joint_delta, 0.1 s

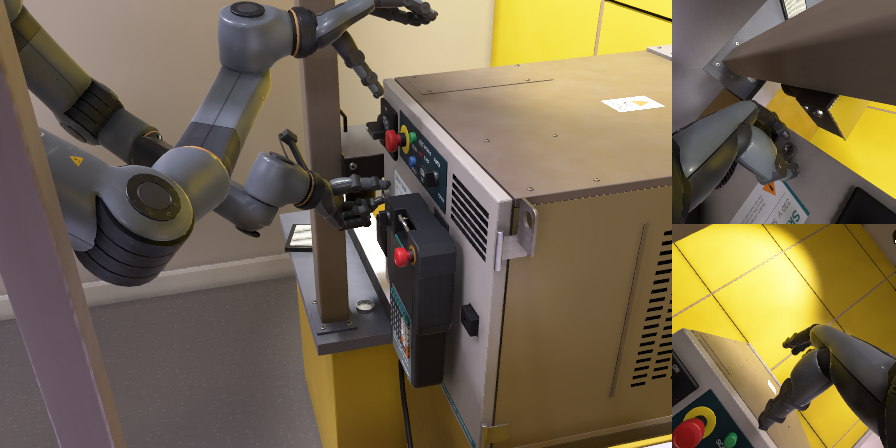R joints 48 18 -57 92 -30 -63 60, 665 81 1200, 77 -7 -64, 62 32 72, 96, tips 17 -13 122, 29 106 123, 6 107 125, -18 107 121. L joints 20 26 -49 75 -27 -54 -120, 668 202 915, 100 2 -1, 2 -41 91, 22, tips 17 -20 124, 26 -72 125, 6 -44 75, -13 -40 66. Torso joints 788. Camera 395 -837 1456, 16 86 -48, 98 -21 -5

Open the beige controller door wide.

R501500500498501501500500t500500500i500500500m500500500r500500500 L504499501495505502497484t501492498i499507498m500500498r500500498
